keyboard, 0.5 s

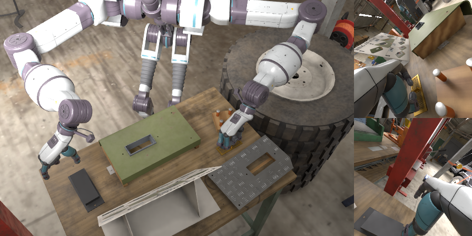R -421 1107 628, -2 100 -1, -82 -2 -57, 66, tips 22 -2 153, 22 115 155, 9 54 93. L 225 1239 810, 8 96 -25, 77 10 63, 9, tips 24 -37 134, 26 -79 136, 9 -55 93. Base. Camera 1255, 0 79 61, 100 0 0

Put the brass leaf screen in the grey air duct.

R> x14 thumb -1 5 0 index 0 -7 1 L> f12 x1
